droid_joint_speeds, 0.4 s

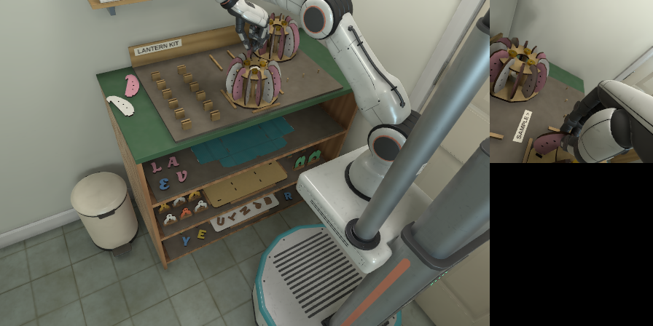R joints -16 47 54 -78 125 79, 711 47 1035, -1 -7 -100, -28 -96 7, 0, tips 22 56 176, 33 77 178, 9 77 178, -15 61 80, -32 60 72. Torso joints 530. Base. Camera -262 678 1699, 54 -37 -75, -49 -87 7

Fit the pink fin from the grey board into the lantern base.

[-0.01, -0.01, 0.08, 0.06, -0.08, 0.09, 1.00, 0.000, 0.000, 0.000, 0.000, 0.000, 0.000, 0.000, 0.000, 0.000, 0.000, 0.000, 0.000, 0.000, 0.000, 0.000, 0.000, 0.000, 0.000, 0.000]
